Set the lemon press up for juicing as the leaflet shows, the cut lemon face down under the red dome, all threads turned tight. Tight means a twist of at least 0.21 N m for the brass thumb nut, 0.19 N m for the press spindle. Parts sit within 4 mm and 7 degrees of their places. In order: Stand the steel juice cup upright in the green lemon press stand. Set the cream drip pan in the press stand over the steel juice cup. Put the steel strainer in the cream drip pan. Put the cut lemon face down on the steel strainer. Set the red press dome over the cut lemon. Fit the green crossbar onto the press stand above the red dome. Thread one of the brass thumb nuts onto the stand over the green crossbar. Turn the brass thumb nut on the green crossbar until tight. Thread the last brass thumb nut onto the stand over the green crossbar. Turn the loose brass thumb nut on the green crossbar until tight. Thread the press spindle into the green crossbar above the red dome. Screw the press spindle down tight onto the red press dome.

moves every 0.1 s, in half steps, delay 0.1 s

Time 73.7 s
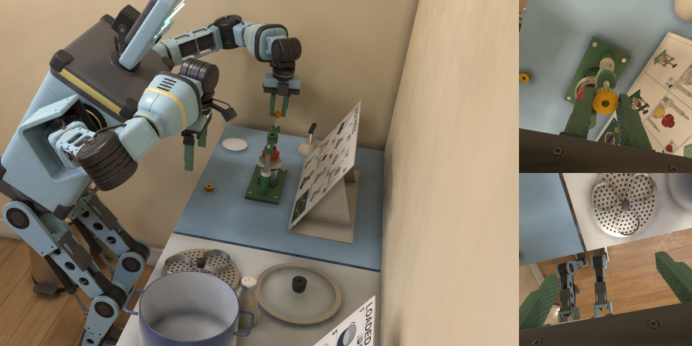C532 R480707587500600500482500402110e439676526 L536730702500600500600500509027e491688764

L500500500
hold
hold
L498508498
L496518498
L498524500
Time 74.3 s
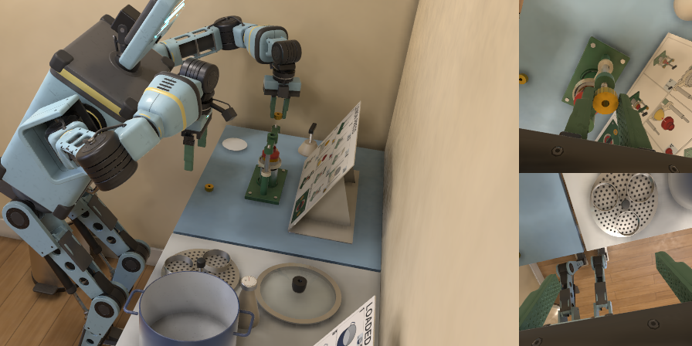C532 R480706587500600500482500402110e439676526 L536732702500600500600500509027e491688764

L500524500
L500522500e498504504
L500518500e498498502
L500508500e500500500
hold
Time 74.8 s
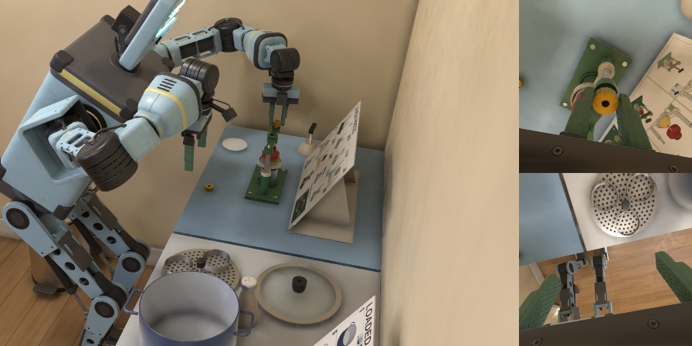C532 R480707587500600500482500402110e439676526 L535738702500600500600500509027e491690765

hold
hold
L500502500500548500500
L500502500500596500500
L500502500498612500500e500506502
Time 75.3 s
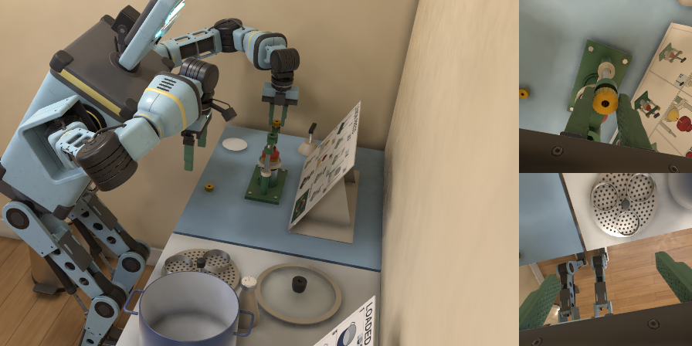C532 R480707587500600500482500402110e439676526 L536738702500600500599500485027e491691765

L500502500498614500500
L500502502498614498500
L500502502500614498500e500508502
L498502502500614500500
L498502502500614500500e502504498
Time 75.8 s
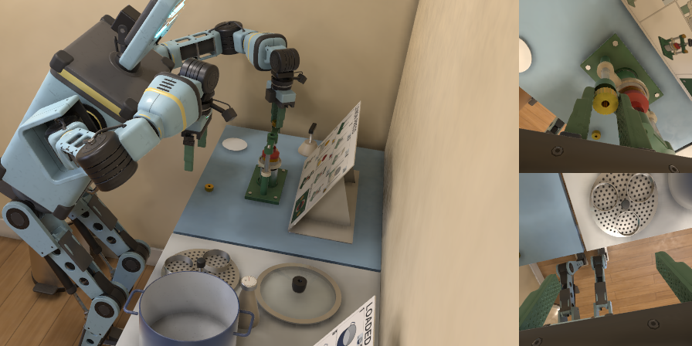C532 R480707586500600500482500402110e439676526 L536738702500600500534500406027e492693765

L498502502500614500500
L498502502498614500500
L498502502498614500500e500502500
L498502502500614500500
L498502502500614500500
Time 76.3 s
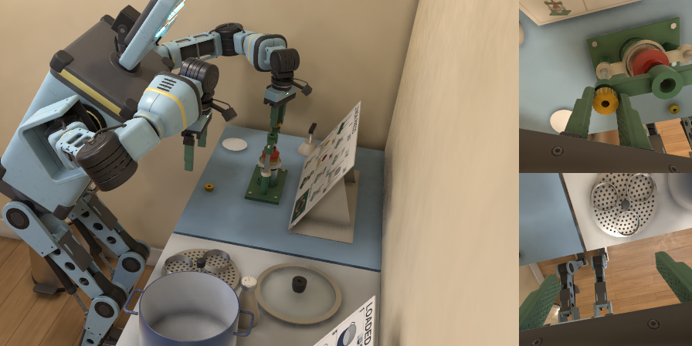C532 R480706587500600500482500402110e439676526 L536738702500600500434500425027e492694765

L498502502500614500500
L500502502500614500500e502504502
L500502502498614500500
L500502502498614500500
L500502504500614500500e500500502
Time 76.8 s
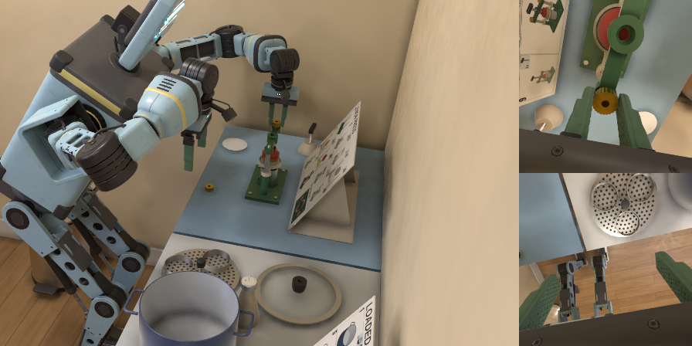C532 R480707586500600500482500402110e439676526 L535738702500600500402500522027e492696764

L500502502500612500500
L500502502500612500500
L500502502498614498500
L500502502498614498500e498502504
L500502502500614500500
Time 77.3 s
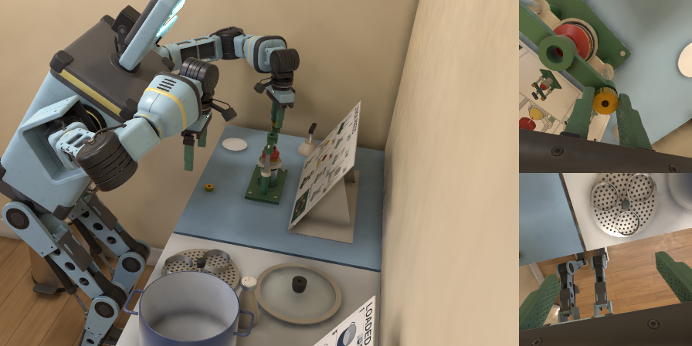C532 R480707587500600500482500402110e439676526 L535738702500600500472500596027e493698764

L500502502500614500500
L500502502498614500500e498504504
L500502502498606500500
L500502502498566500500
L500502500500524500500
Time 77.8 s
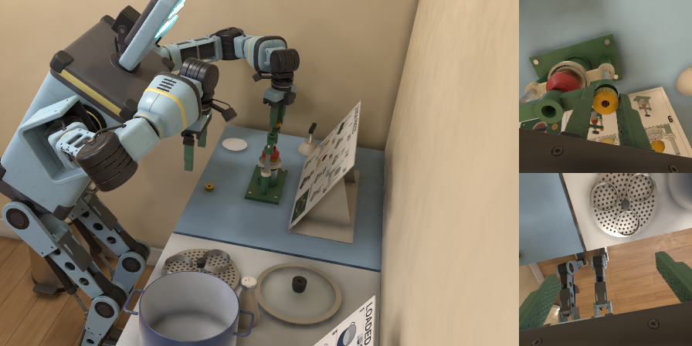C532 R480707586500600500482500402110e439676526 L535738702500600500566500575027e493698764

hold
hold
L500502502500452500513
L500502502500406500500e498492502
L500500500500390500500
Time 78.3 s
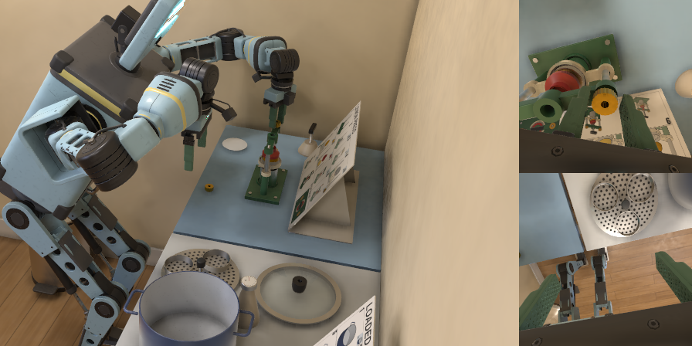C532 R480707587500600500482500402110e439676526 L535738702500600500550500586040e493699764

L500498498500388500500
L500500500500388500500
L500500500502388500500e498492502
L500500500502388502500
L500500498500388502500
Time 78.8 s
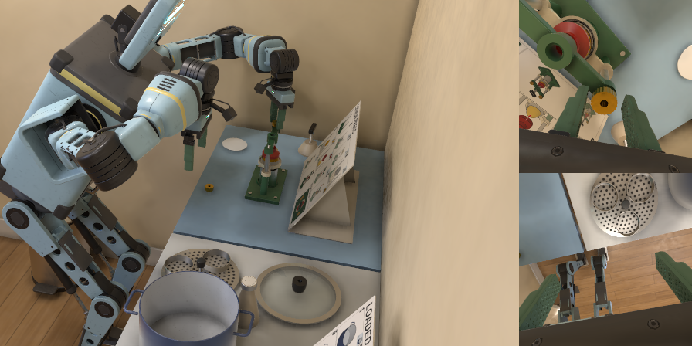C532 R480706587500600500482500402110e439676526 L535738702500600500450500587040e492697765

L500500500500388500500e500494500
L500500500500388500500
L500498500500388500500
L500500500502388502500e502494500
L500500500502390502500
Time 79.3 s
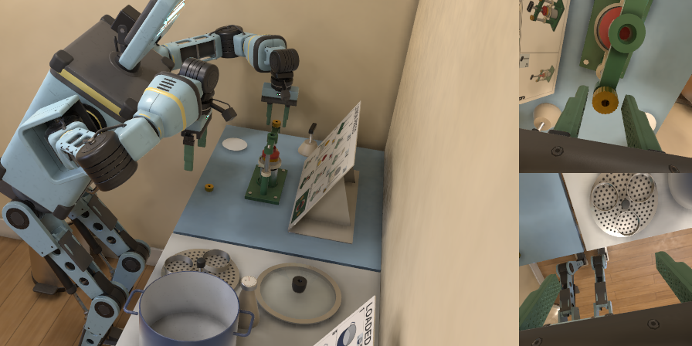C532 R480706587500600500482500402110e439676526 L535738702500600500400500499040e492696765

L500500500500390500500
Re500500500 L500500500500388500500e498492502
L500500500500388500500
L500500500502388500500
L500500500500388502500e498492500
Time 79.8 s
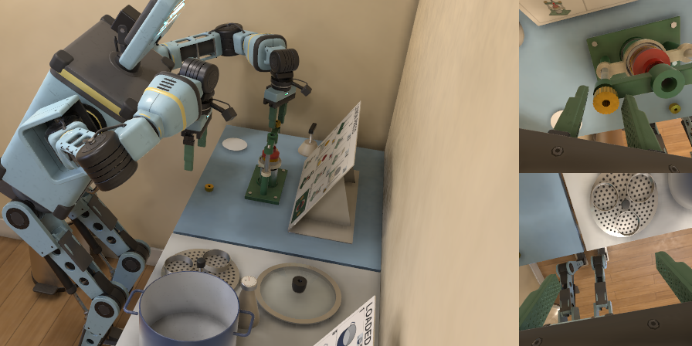C532 R480706587500600500482500402110e439676526 L535738702500600500450500413040e492694765

L500500500500388502500
L500500500500388500500
L500500500502388500500e498490500
L500500500500388502500
L500500500500388500500
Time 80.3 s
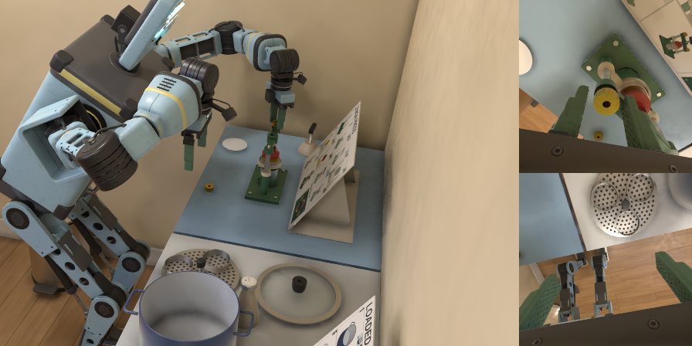C532 R480706587500600500482500402110e439676526 L535738702500600500551500414040e492693765

L500500500502388500500
L500500500500388500500e498490500
L500500500500404500483
L500500502500482500500
L500500500500566500500
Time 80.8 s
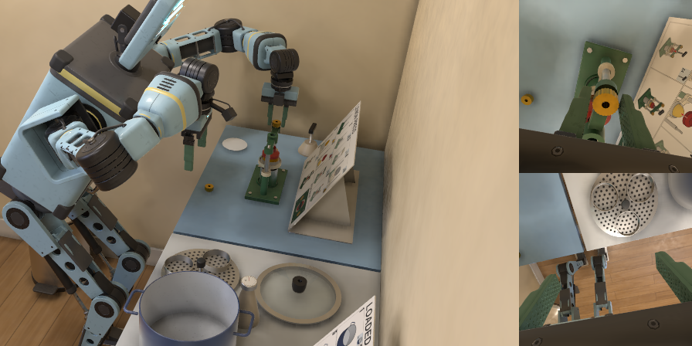C532 R480706587500600500482500402110e439676526 L536738702500600500599500489028e491691765

L500500500500606500500e502504498
L498500500500612500500
L498500500498612500494
L498500500498612500500e500508502
L498500500500612500500
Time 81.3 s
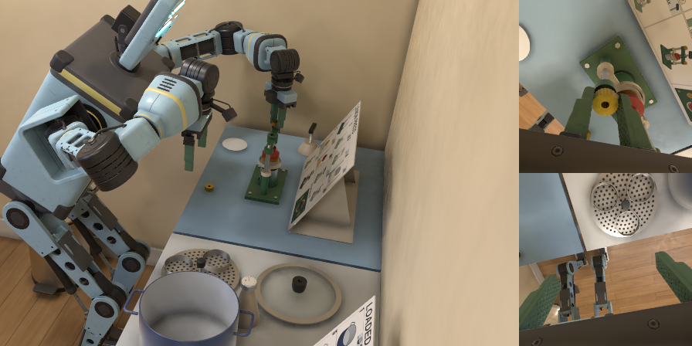C532 R480707587500600500482500402110e439676526 L536738702500600500547500412027e492693765

L498500500500614500500e500502500
L498500502500614500500
L498500502500612500500
L498500502500612500500e500506502
L498500502500612500500
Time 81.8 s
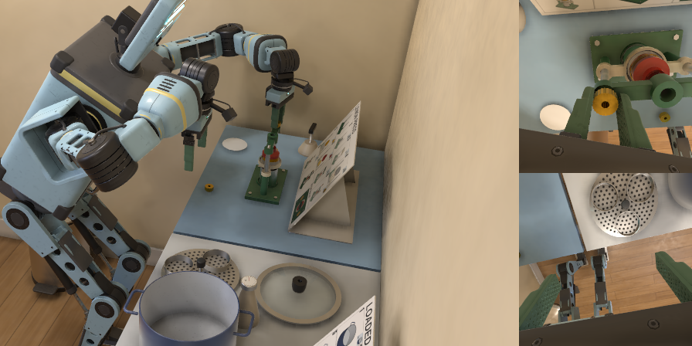C532 R480707586500600500482500402110e439676526 L536738702500600500446500416027e492694765

L498500502498612500500
L500500502498612500500e502504502
L500500502500612500500
L500500502500612500500
L500500502500612500500e502502498
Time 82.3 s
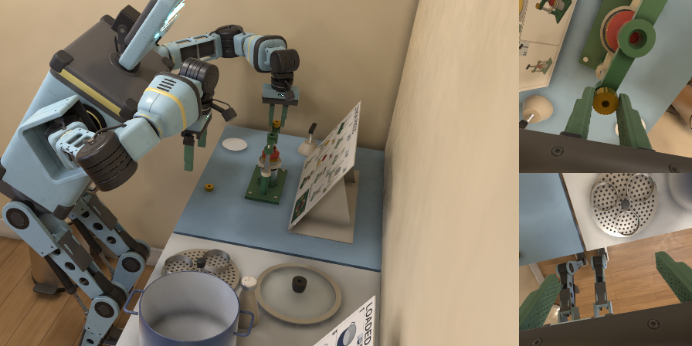C532 R480707587500600500482500402110e439676526 L535738702500600500400500506027e492696765

L500500502500612498500
L500500502498612498500
L500500502498612500500e498502504
L500500502500612500500
L500500502500612498500
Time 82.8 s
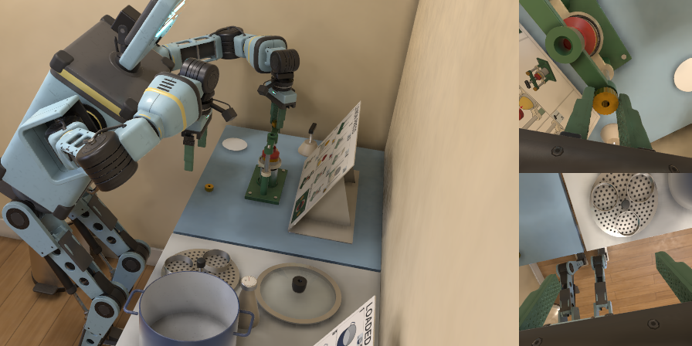C532 R480707587500600500482500402110e439676526 L535738702500600500456500590027e493697765

L500500502498612498500e498504504
L500500502498612500500
L500500502498612500500
L500500502498606500500e500500500
L500500502498566500500
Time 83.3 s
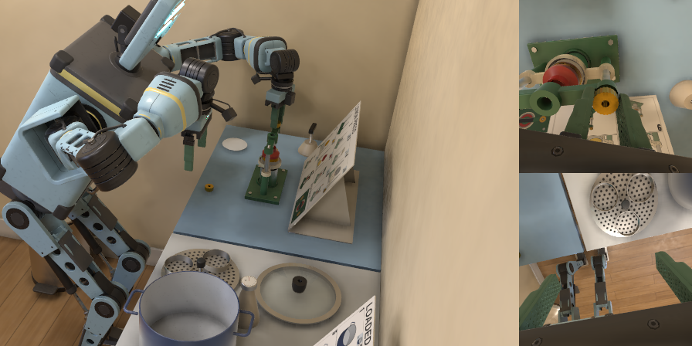C532 R480707586500600500482500402110e439676526 L536738702500600500556500583027e493699764

L500500502500524500500
L500500502500504500500
hold
L500500502500490500513
L500500502500452500500
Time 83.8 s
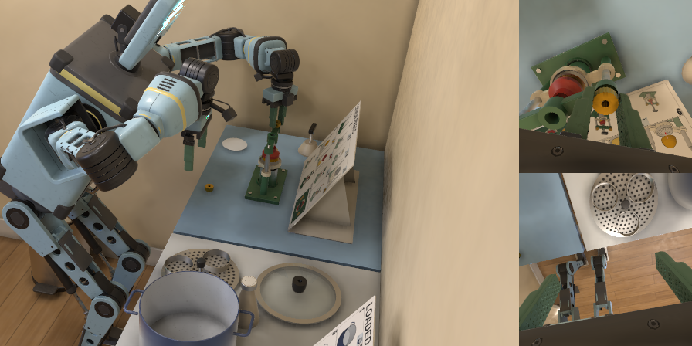C532 R480707587500600500482500402110e439676526 L536738702500600500571500571027e493698764

L500500500500410500500
L500500500500390500500e500496500
L500500500500388500500
L500500500500388502500e498492502
L500500500500388502500
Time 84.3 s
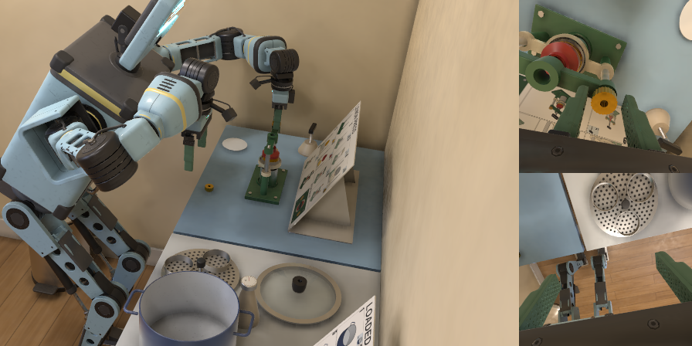C532 R480707587500600500482500402110e439676526 L536738702500600499492501600040e492698765

L500500500502388500500
L500500498502388500500
L500500498500388502500e500492500
L500500500500388502500
L500498500502388500500
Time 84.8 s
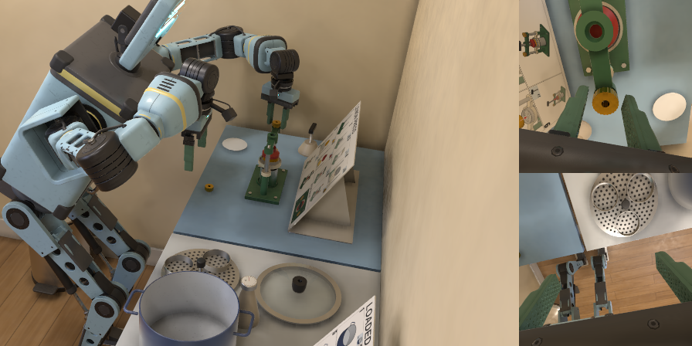C532 R480707587500600500482500402110e439676526 L536739702500600500409500542040e492697765

L500500500502388500500e500494500
L500502500500386500500
L500500500500386500500
Re500500500 L498500500500388502500e498492500
L500500500500388502500
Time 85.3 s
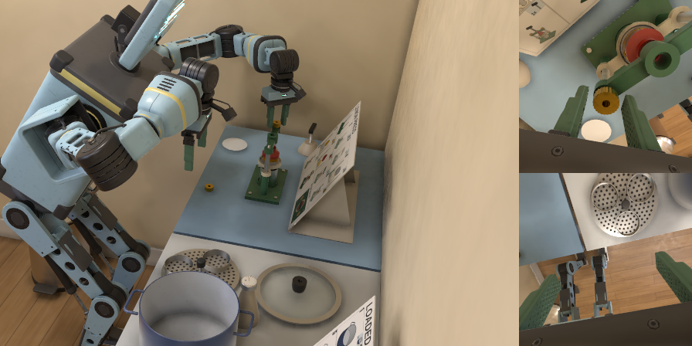C532 R480707587500600500482500402110e439676526 L535739702500600500419500441040e492696765

L500500500500388500500
L500500500500388500500e498492500
L500500500500388502500
L500500500500388502500
L500500500502388500500e498490500
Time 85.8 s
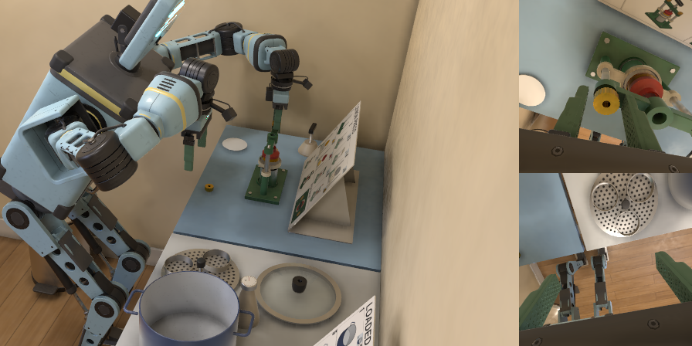C532 R480707587500600500482500402110e439676526 L535738702500600499512500401040e492694765

L500500500502388500500
L500500500500388500500
L500500500500388500500
L500498500500388500500e498492500
L500500500500402502483
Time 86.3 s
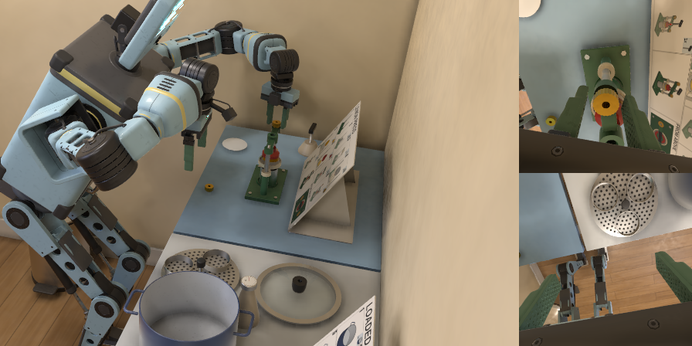C532 R480707587500600500482500402110e439676526 L535738702500600500592500461040e492692765

L500500500500480500500
L500500500500566500500e500500500
L500500500500606500500
L498500500500612500500
L498500500498612500494e500506502
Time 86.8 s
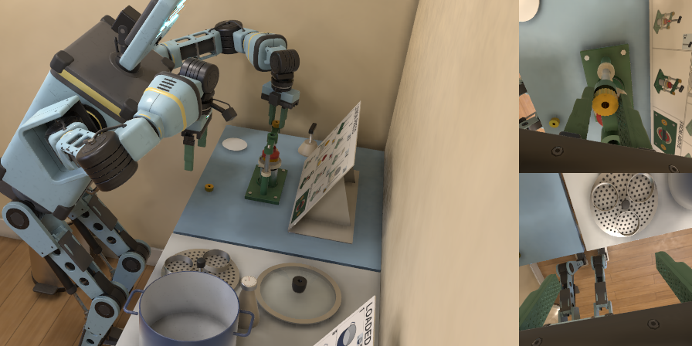C532 R480706587500600500482500402110e439676527 L536739702500600500579500439027e492692765

L498500500498612500500
L498500500498612500500
L498500500498614500500e500502500
L498500502498614500500
L498500502500612498500
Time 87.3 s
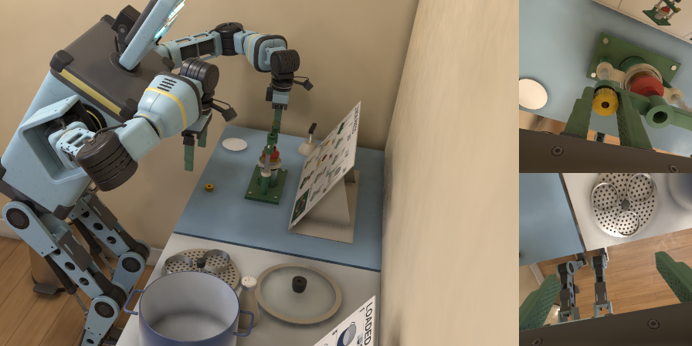C532 R480707587500600500482500402110e439676526 L536739702500600500485500401027e492694765

L498500502500612498500
L498500502500612500500e502506500
L498500502500612500500
L498500502500612500500e500500502
L498500504500612500500
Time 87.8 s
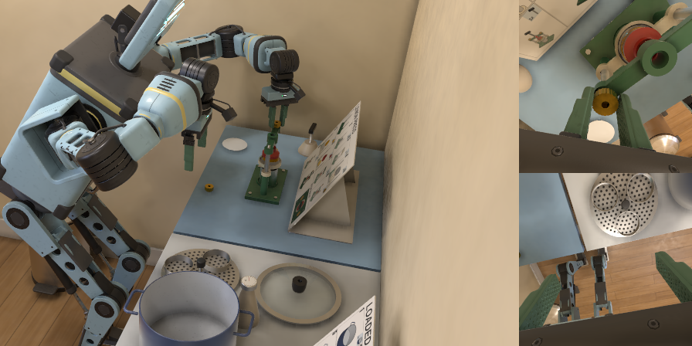C532 R480707587500600500482500402110e439676526 L536739702500600500407500464027e492696765

L500500504500612500500
L500500504500612500500e500502502
L500500504500612500500
L500500504500612500500
L500500502500612498500e498504504
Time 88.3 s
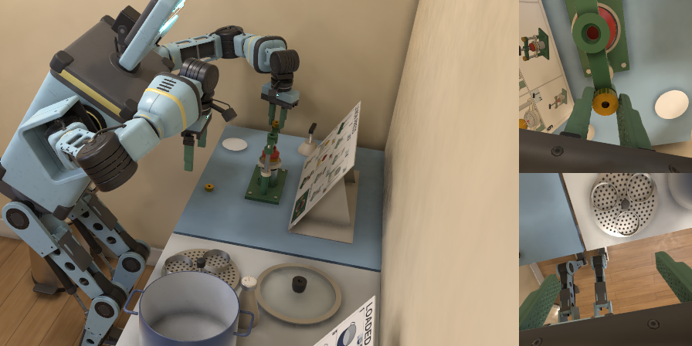C532 R480707586500600500482500402110e439676526 L535739702500600500423500563027e492697765

L500500502498612498500
L500500502498612500500
L502500502500612500500e500500500
L502500502500612498500
L502500502498612498500
